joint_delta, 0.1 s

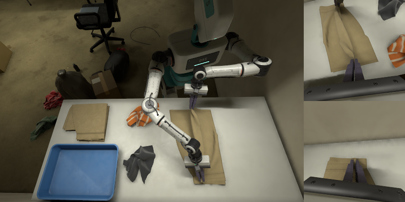R joints 82 32 -91 65 68 -49 66, 734 -221 852, 59 10 -80, -31 -89 -34, 9. L joints 107 -4 -90 108 -93 83 -91, 331 -119 949, 28 -13 -95, -40 -92 0, 5. Torso joints 310. Base. Camera 703 -454 1869, -47 10 -88, 30 95 -5

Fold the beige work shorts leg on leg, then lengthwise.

R497469507474504499486498 L501514498512500503512502 B500500482
